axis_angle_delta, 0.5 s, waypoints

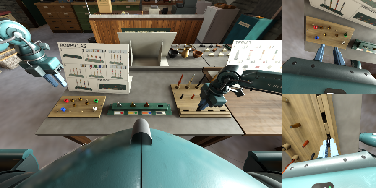R 382 -327 63, 0 0 -100, -100 0 0, 10. L 421 377 190, 0 1 -100, 0 -100 -1, 30. Base. Head 0 50. Camera 106 0 491, 64 0 -77, 0 -100 0

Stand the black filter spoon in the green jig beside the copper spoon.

right position: 0.9 8.1 2.9; rotation: -0.73 0.64 0.23 0.1; gripper: 0.7
left position: 0.0 0.0 0.0; rotation: 0.50 -0.76 0.40 0.1
base: 0.0 0.0 0.0
